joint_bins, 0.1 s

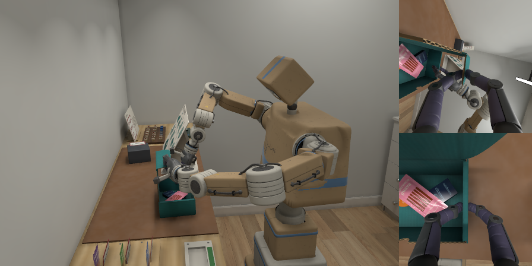R joints 116 11 -115 100 -65 -5 -93, 485 -126 58, 42 1 -91, 1 -100 0, 3, tips 0 -10 145, 0 9 146. L joints 98 43 -109 95 6 20 -77, 523 57 213, 32 -93 -17, 27 -8 96, 0, tips 0 5 145, 0 -8 145. Torso joints 465. Base. Camera 487 1186 693, -8 -95 -30, -100 9 -3

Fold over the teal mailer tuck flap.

128 128 128 128 128 128 128 0 128 128 128 128 128 128 129 126 122 127 133 128 109 0 128 128 128 128 128 128 129 128 128 128
